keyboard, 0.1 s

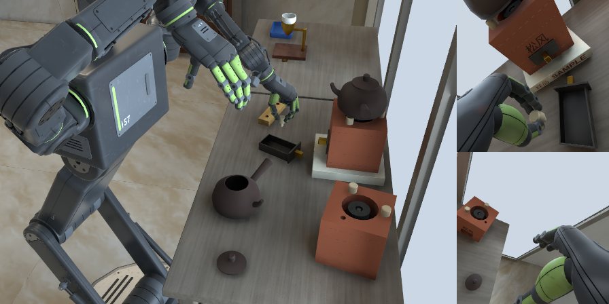R -25 480 803, 0 100 0, 90 0 -44, 96, tips 15 -12 123, 21 106 124, 4 106 125, -13 107 122, -28 104 102. L 165 881 1308, 0 100 1, -99 -1 15, 14, tips 15 -32 124, 24 -60 125, 7 -62 125, -10 -42 56, -22 -42 51. Base. Camera 984, 0 62 79, 100 0 0

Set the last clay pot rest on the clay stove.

L> d6 r6 s22 e1 x14 ring -1 -2 0
